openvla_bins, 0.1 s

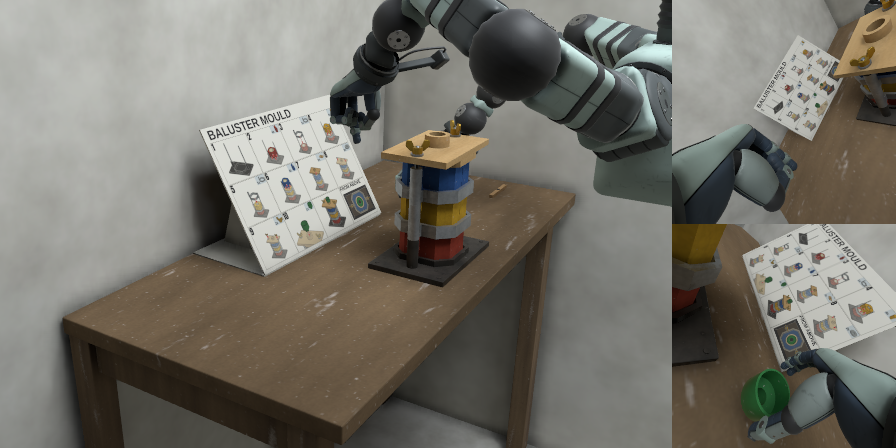R 192 -69 1667, -5 93 35, -100 -6 2, 74, tips 12 -4 104, 20 82 105, 5 84 105, -8 34 55. L 32 -132 1110, -1 93 37, 61 30 -73, 0, tips 18 -37 68, 14 -41 104, 5 -37 63, -8 -34 55. Base. Camera 598, 0 -93 -36

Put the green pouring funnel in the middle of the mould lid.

128 130 129 128 128 128 214 128 129 128 128 127 128 128 128 128 128 128 128 128 128 128 128 128 128 0 128 128 128 128 128 128 128 128 128 128 128 128 128 128 128
